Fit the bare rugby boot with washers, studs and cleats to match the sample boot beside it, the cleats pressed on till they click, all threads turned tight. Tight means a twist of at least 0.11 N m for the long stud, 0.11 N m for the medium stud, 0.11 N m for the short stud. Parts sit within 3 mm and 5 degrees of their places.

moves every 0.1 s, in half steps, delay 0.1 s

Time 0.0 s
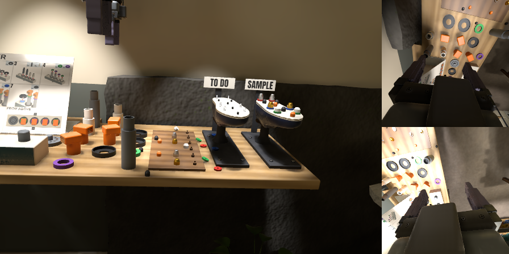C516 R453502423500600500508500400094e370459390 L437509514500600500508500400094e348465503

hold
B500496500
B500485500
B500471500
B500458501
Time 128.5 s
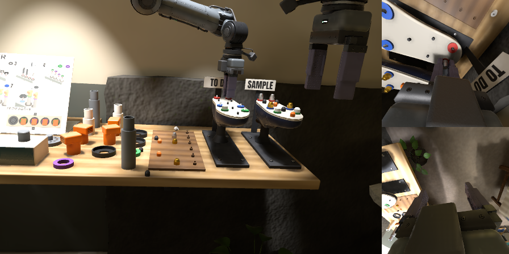C516 R564521383500600500507500400094e480478350 L540548513500600500473500596016e466470501

L500502500500542500500
L500502500500542500500e500496508
L500502500500540500500
L500500500500500500500
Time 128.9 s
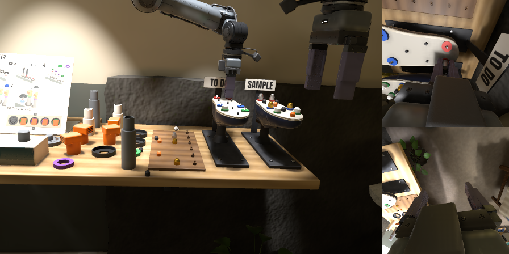C516 R564521383500600500507500400094e480478350 L540548513500600500505500600016e466468503

hold
hold
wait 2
L500500500500502500500
L500500500500524500500
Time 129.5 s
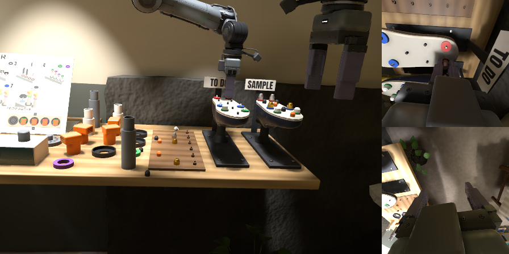C516 R564521383500600500507500400094e480478350 L540548513500600500505500600016e466468504

L500500500500550500500
L500500500500562500500
L500500500500564500500
L500500500500564500500e501490513
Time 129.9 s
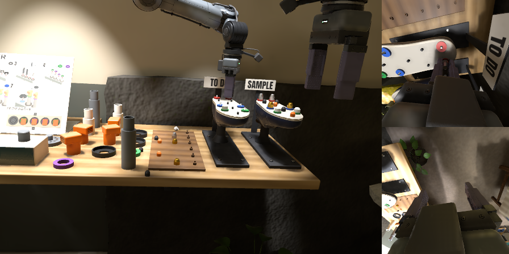C516 R564521383500600500507500400094e480478350 L540548513500600500534500594017e467466506

L500500500500558500510
L500500500500536500507
hold
hold
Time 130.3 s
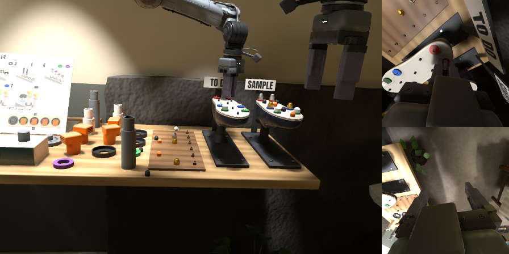C516 R564521383500600500507500400094e480478350 L540548513500600500568500573016e467464509

L500500500
hold
L500498500e500494506
L500486500e500486514
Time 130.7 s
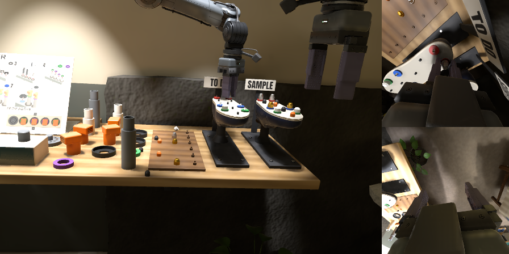C516 R564521383500600500507500400094e480478350 L540548513500600500568500573024e467464509

L497474500500498500500e498484521
L482470501500482500500e484484527
L463472497500462500500e470484532
L453482496500440500500e462480538
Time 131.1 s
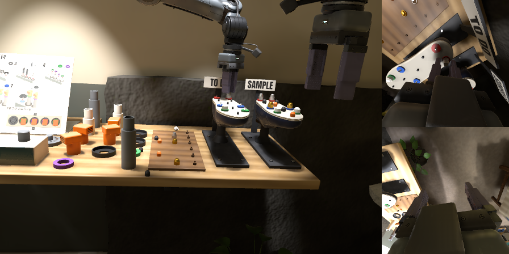C516 R564521383500600500507500400094e480478350 L538543513500600500564500577024e466461513

L451494496499424501503e462476541
L453504496499418501500e466470539
L456512496500416500500e472468537
L462516496500414500500e477468534
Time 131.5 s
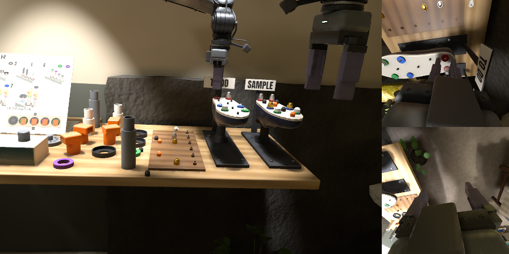C516 R564521383500600500507500400094e480478350 L528541512500600500516500599024e457456522

L465520496499414501500e477484520
L469520497500414500500
L469522497500414500500
L470524496500416500500
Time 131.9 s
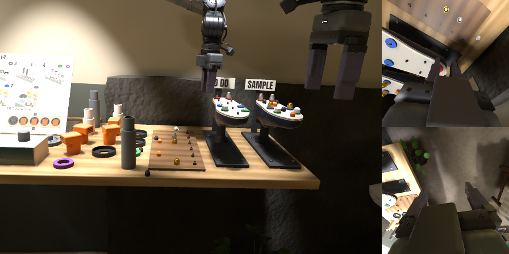C516 R564521383500600500507500400094e480478350 L520545512500600500452500588027e452452526

L472524497500416500500
L475526497500414500500
L475526497500416500500
L476526498500416500500
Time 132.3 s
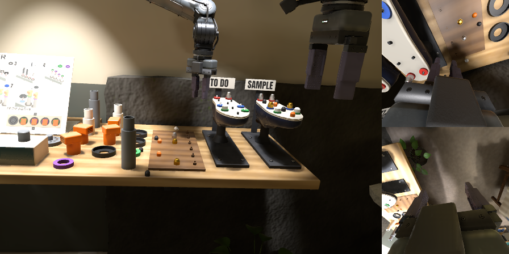C516 R564521383500600500507500400094e480478350 L513550511500600500409500540027e445456525

L476526498500416500500e468526479
L476526498500416500500
L475528497500414500500
L476528498500414500500
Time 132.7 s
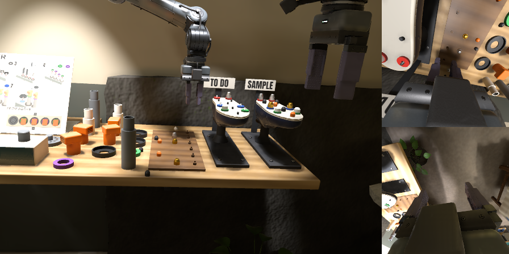C516 R564521383500600500507500400094e480478350 L508556510500600500403500477027e439461521

L476530498500416500500
L477530497501416501500
L476530496500416500500
L475532497500416500500e466530457
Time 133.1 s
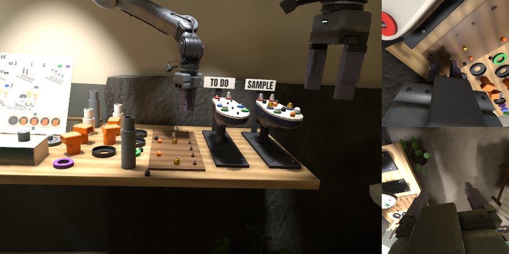C516 R564521383500600500507500400094e480478350 L502563510500600500438500422027e432467515

L473536498500418500500
L475538497500420500500
L475538497501424501500
L480536497503436500500
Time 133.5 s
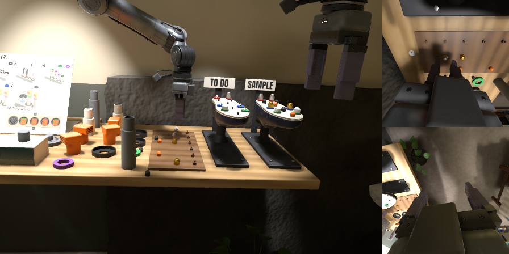C516 R564521383500600500507500400094e480478350 L497571510500600499497499400027e425473505

L487532499501452499500
L494526500500474500500
L499518501500492500500
L501510501
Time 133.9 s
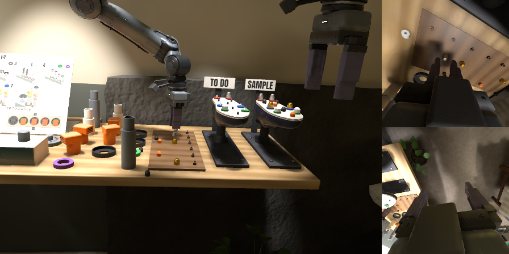C516 R564521383500600500507500400094e480478350 L493578509500600500534500406027e423476499

hold
hold
hold
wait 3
L500508500
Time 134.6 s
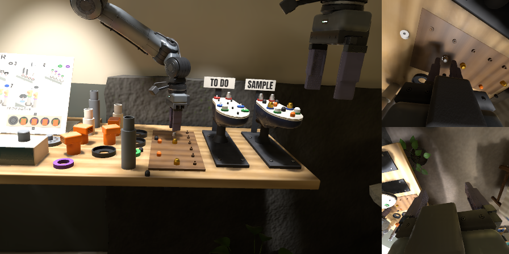C516 R564521383500600500507500400094e480478350 L493579509500600500534500406027e424476499

L500518500
L500524497
L501526499
L500522500
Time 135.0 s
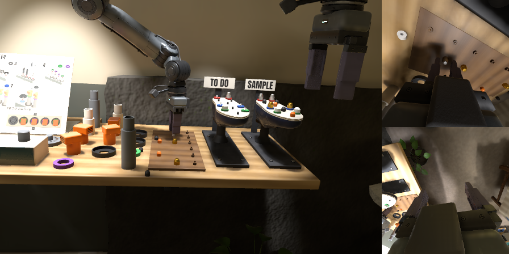C516 R564521383500600500507500400094e480478350 L493583509500600500534500406027e425477498

L500516500
L500510500
L500506500
hold
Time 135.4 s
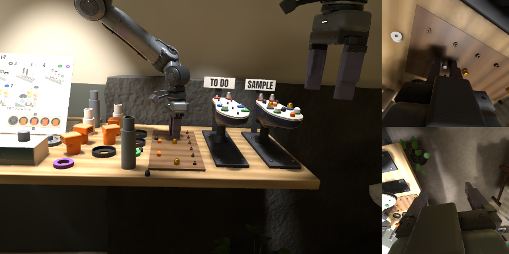C516 R564521383500600500507500400094e480478350 L494587509500600500534500406027e427477498

hold
L500500500500500500483
hold
hold
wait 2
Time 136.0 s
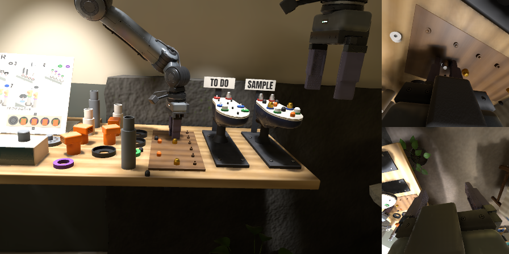C516 R564521383500600500507500400094e480478350 L493587509500600500534500406024e427477498

hold
hold
hold
L501486499
L504470499500496500500
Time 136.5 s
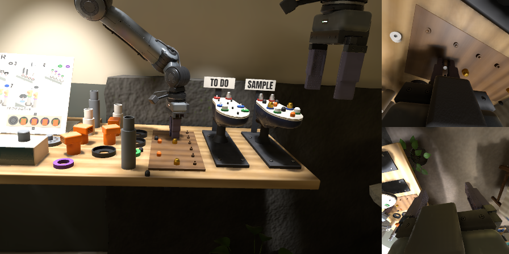C516 R564521383500600500507500400094e480478350 L493587509500600500534500406016e427477498

L514454503500476500500
L525444503500450500500
L533446502500430500500
L535450502500420500500
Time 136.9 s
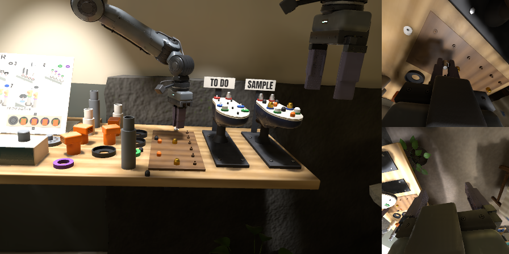C516 R564521383500600500507500400094e480478350 L498576510500600500557500418016e425478495

L534456503500414500500
L533458504500414500500
L531462503500414500500
L531464503500414500500
